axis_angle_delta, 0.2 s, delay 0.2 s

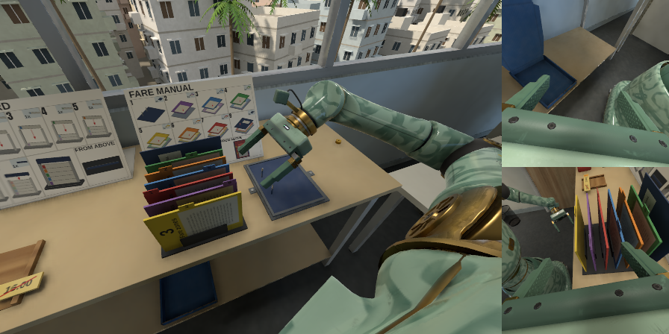R 417 -253 1001, 18 81 -56, 98 -19 3, 110. L 361 246 615, 21 -85 -48, -97 -25 2, 110. Base. Head -37 43. Camera 164 -50 1301, 58 -44 -69, -61 -80 0

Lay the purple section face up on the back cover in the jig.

right position: 1.5 -1.2 -1.8; rotation: -0.15 0.19 -0.97 5.7
left position: 0.0 0.0 0.0; rotation: -0.55 -0.83 0.04 0.1
